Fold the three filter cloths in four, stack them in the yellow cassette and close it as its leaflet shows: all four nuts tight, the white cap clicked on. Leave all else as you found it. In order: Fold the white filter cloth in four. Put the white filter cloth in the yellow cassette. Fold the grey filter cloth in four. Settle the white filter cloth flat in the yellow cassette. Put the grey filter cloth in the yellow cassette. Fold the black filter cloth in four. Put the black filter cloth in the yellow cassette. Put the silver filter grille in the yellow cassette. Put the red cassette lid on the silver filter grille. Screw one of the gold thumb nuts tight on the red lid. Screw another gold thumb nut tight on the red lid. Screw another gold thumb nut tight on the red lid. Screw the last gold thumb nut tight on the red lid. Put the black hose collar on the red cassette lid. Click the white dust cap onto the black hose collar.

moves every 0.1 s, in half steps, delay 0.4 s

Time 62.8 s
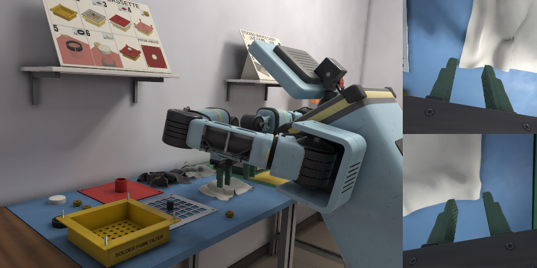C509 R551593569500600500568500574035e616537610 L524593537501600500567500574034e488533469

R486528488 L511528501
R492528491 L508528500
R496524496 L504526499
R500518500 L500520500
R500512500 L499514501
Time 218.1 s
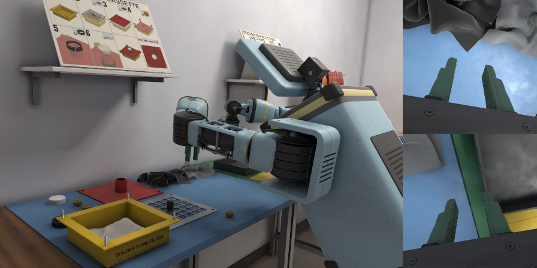C509 R533583620500600500567500574034e608538620 L494583585493600506568500574036e493538505

R480512496 L502510514501500501500
R489506497 L501506507
R496502498
R500500500 L500500500
hold
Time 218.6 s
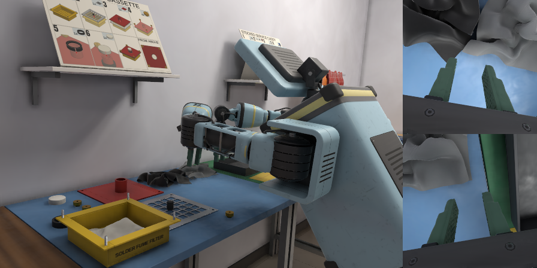C509 R522589618500600500567500574034e598541615 L496589592490599508567500574036e498540510

hold
R504498502 L503502503500500500497
R508498503 L507506507
R511498506 L509510513
R515498508e515492508 L512514516503500500500
R519498509 L515518519
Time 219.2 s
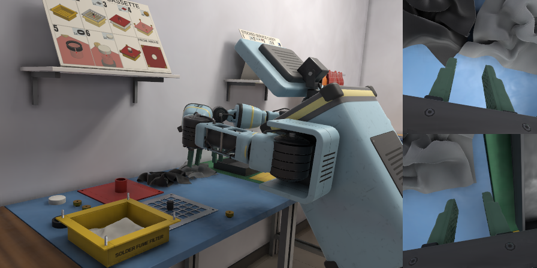C509 R521589617500600500567500574034e598541615 L496589593490599509568500574035e498541511

R524496511 L517520522
R526498511 L518522526500500500497
R526496511 L517522525
R526496508 L513526518
R528494504 L508528512
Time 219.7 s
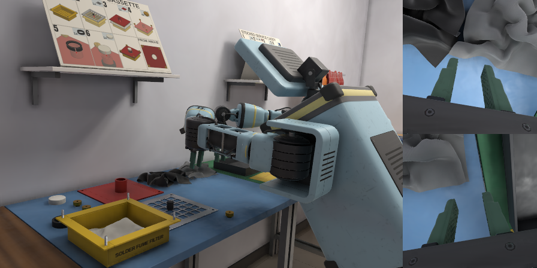C509 R525589619500600500567500574034e603540618 L499593597490599510568499574033e502543514

R528494501 L503528506
R524496500 L503524503
R517496498 L500520500
R511498498 L500516500
R507498499
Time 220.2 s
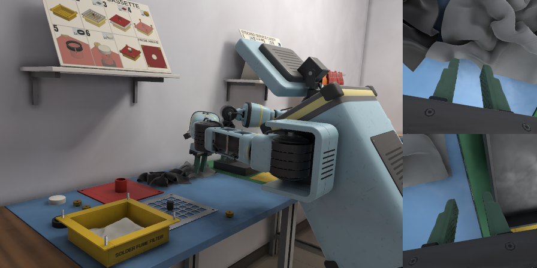C509 R533587621500600500567500574034e610539621 L502599602490599510568499574030e508546519

hold
hold
hold
L500502500
L500504500
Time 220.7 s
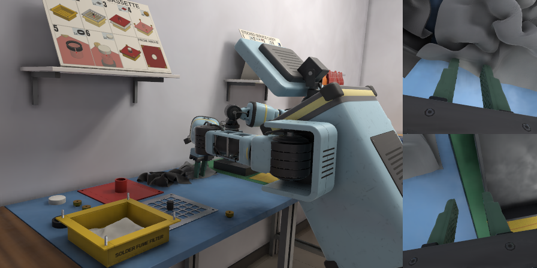C509 R537587621500600500567500574034e613539622 L503603602490599510568499574030e508548519

L500506500
L499506501
L499506501
L500506500
L500506500
hold
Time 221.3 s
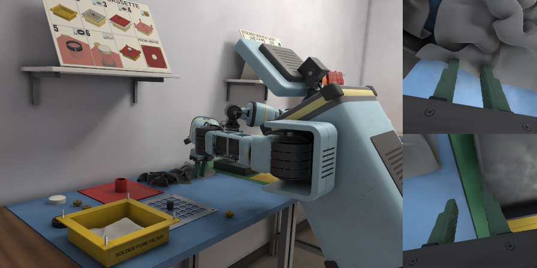C509 R537587621500600500567500574034e613539622 L502604602490599510568499574030e508549519

hold
hold
L499506499499498501497
hold
L500506500500500500500
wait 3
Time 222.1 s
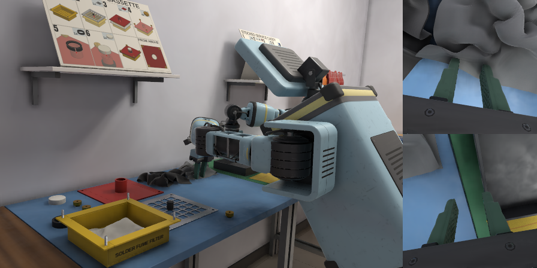C509 R537587621500600500567500574034e613539622 L502605602490599510567500574027e508549519

hold
hold
hold
hold
hold
L499508499
hold
L499506499
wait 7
L499508499
hold
L499506499
hold
hold
hold
hold
hold
L500508500
hold
L499506499
hold
hold
hold
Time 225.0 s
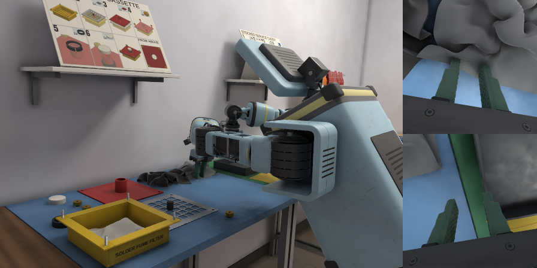C509 R537587621500600500567500574034e613539622 L502605602490599511567499574027e508549519

hold
hold
hold
L499508499
hold
hold
L499506499
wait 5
L500508500
hold
L499506499
L499506499499500501496
hold
hold
hold
L499508499500500500496
hold
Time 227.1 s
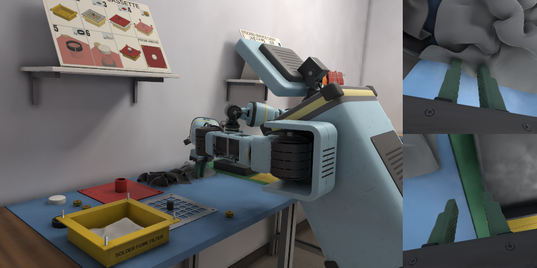C509 R537587621500600500567500574034e613539622 L502605602490599510567499574023e508549519

L499506499
hold
L499508499497500500496
hold
L499506499
hold
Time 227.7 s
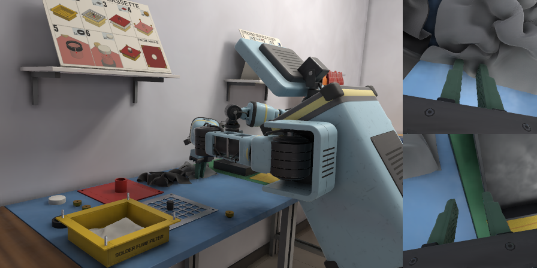C509 R537587621500600500567500574034e613539622 L502605602490599511567499574019e508549519

L499506499499500501496
hold
L499508499
L499508499500500500500
L499506499500500500497
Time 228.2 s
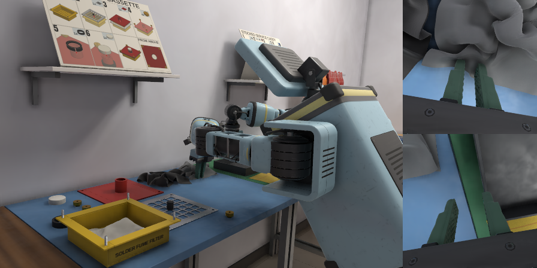C509 R537587621500600500567500574034e613539622 L502605602490599510567499574011e508549519

hold
hold
hold
L499508499499500501497
hold
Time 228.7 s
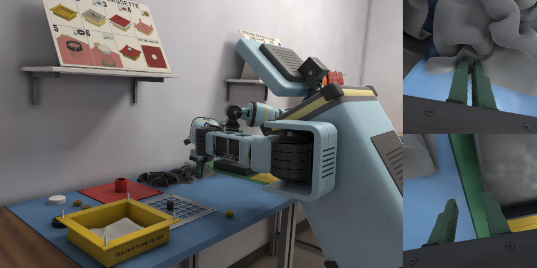C509 R537587621500600500567500574034e613539622 L502605602490599511567499574007e508549519

L500508500
L500508500499500499503
L500506500499500499495
hold
hold
L500508500
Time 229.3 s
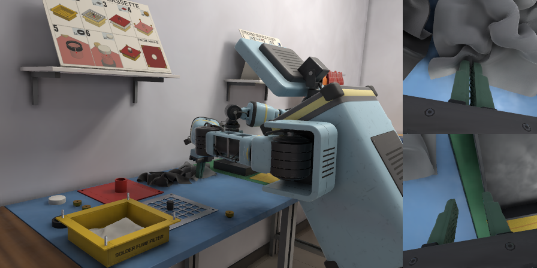C509 R537587621500600500567500574034e613539622 L502604602489599510567500574004e508549519

hold
L499506499
hold
L501510501
hold
L501508499
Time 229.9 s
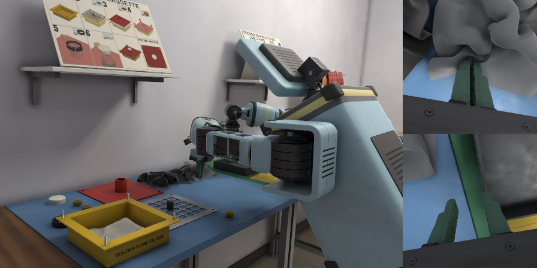C509 R537586621500600500567500574034e613539622 L502604602489599510567500574002e508549519

hold
hold
hold
L500500500
L500500497
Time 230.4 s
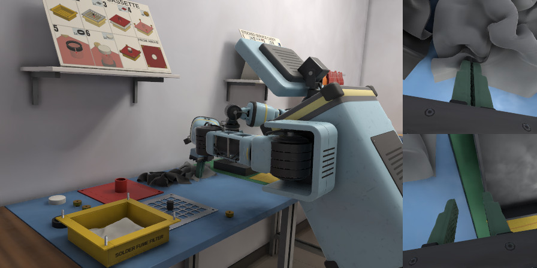C509 R537587621500600500567500574034e613539622 L502604602489599510567500574002e508549519

L502494496499500499500
L502486493497500497500
L502478490497500497500
L501472489497500497500
L501472489496500496500
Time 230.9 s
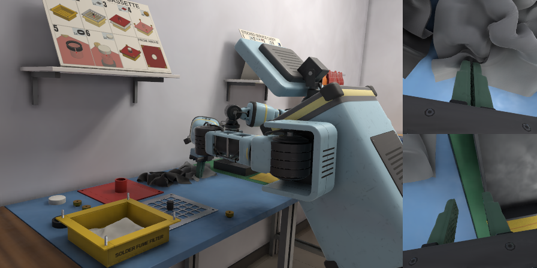C509 R537587621500600500567500574034e613539622 L502603601490599510567500574002e508549518

L501474486496500496500
L501478483497500497500
L501480480497500497500
L502484479497500497500
L501488475497500497500
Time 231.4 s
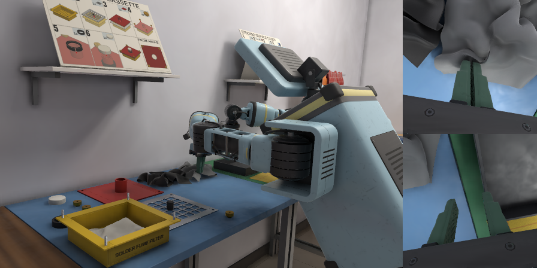C509 R537587621500600500567500574034e613539622 L503597598493600507567500574002e506546517

L501490472497500497500
L500492470
L501492472497500497500
L503494470
L502494469497500497500
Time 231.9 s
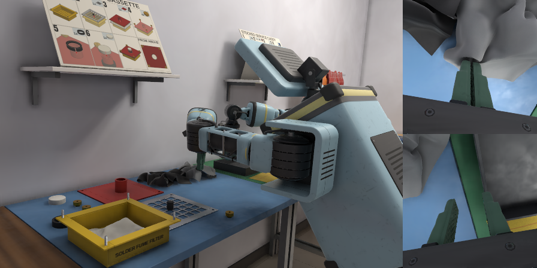C509 R537587621500600500567500574034e613539622 L503593592496600504567500574002e500544512

L502492469497500497500e479494476
L500492470497500497500e480492478
L500492470497500497500e481494479
L502494469497500497500
L501492472497500497500
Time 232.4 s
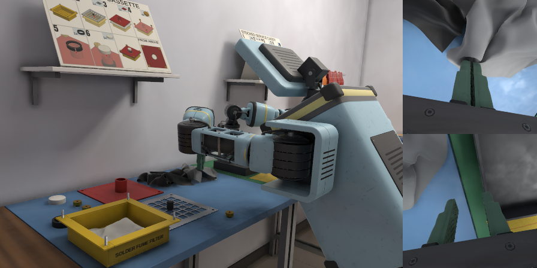C509 R537587621500600500567500574034e613539622 L503591584498600503567500574002e494544506

L501494475
L502494479
L501496483499500499500
L501498489
hold
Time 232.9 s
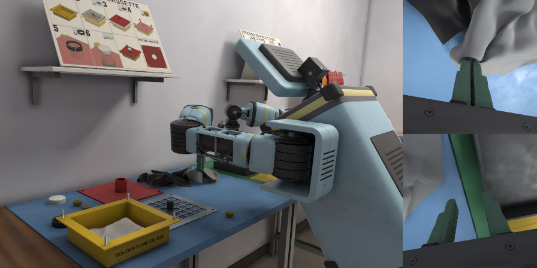C509 R537587621500600500567500574034e613539622 L503589576500600501567500574002e489543500

hold
hold
L500500500
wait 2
R499502493
R494504484500500500497
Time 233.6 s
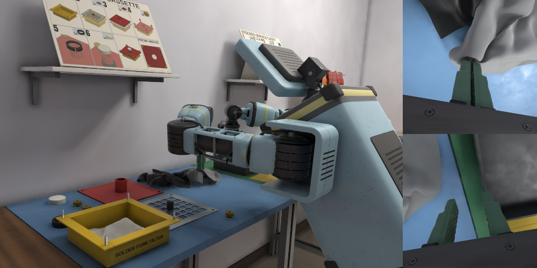C509 R537587621500600500567500574034e613539622 L504588574500600500567500574002e487543498

R490504474
R489506467
R487508455
R483508448500502500496
R480508445
R481508447
R485508454
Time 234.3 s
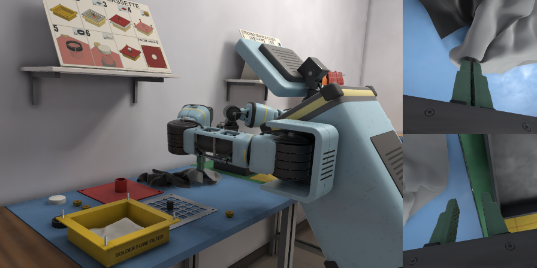C509 R535588615500600500567500574031e610540621 L504588574500600500567500574002e487543498

R488506463500500500497
R490506471
R494504478
R496502490
hold
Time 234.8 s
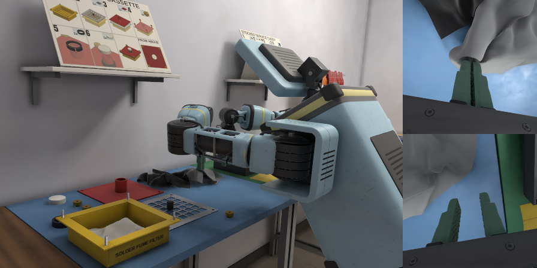C509 R530590602500600500568500573024e604541618 L504588574500600500567500574002e487543498

R500500500
hold
hold
hold
R497504500
